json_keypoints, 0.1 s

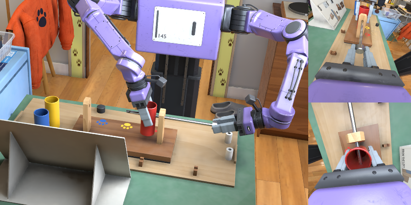R 566 -43 123, 1 36 -93, 100 -5 -1, 52. L 575 182 131, -4 -93 -37, -100 4 1, 27. Base. Camera 1998 94 1066, -85 -7 -52, -13 99 7
{"right": {"points": [564.7, -86.4, 235.4, 529.8, -41.6, 123.8, 601.6, -45.1, 123.0]}, "left": {"points": [579.7, 293.6, 176.2, 551.7, 183.3, 131.6, 598.7, 181.5, 131.2]}, "base": [0.0, 0.0, 0.000]}

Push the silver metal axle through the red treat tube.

{"right": {"points": [564.6, -87.0, 235.6, 533.7, -42.3, 123.9, 597.8, -45.5, 123.3]}, "left": {"points": [578.4, 269.2, 176.9, 554.4, 158.7, 132.3, 593.5, 157.2, 132.1]}, "base": [0.1, 0.0, 0.000]}
